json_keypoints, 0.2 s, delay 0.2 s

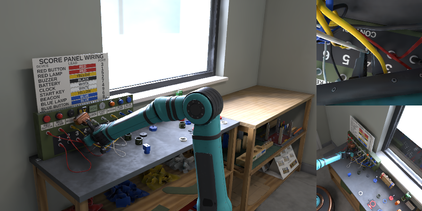R 821 186 919, 93 -2 -36, -14 90 -40, 10. Camera -525 739 1508, 76 -58 -28, -61 -80 1
{"arm": {"points": [708.5, 188.1, 961.2, 822.7, 172.2, 924.8, 818.6, 199.7, 912.5]}}

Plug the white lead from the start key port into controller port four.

{"arm": {"points": [707.7, 188.7, 960.7, 822.8, 165.0, 927.2, 816.9, 206.2, 908.8]}}
